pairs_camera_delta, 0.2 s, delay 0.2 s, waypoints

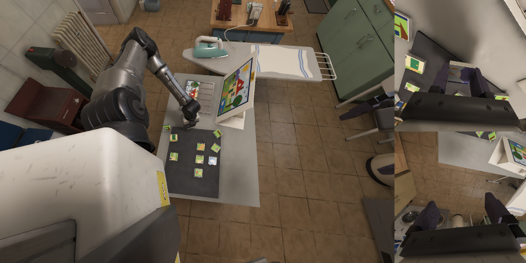R 317 13 235, 0 36 93, -26 -90 35, 94. L -48 -46 823, -10 40 91, 93 -29 23, 45. Base. Head 75 69. Camera 813, 0 -36 -93

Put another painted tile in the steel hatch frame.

R: position x=+0 y=+0 z=+0 | L: position x=+12 y=-108 z=+47 rotation rx=-0.1 ry=+6.5 rz=+21.7 grip=-9 | base forward=+0 left=+0 turn_left=+0.0 | head pan=+0.0 tilt=-0.1
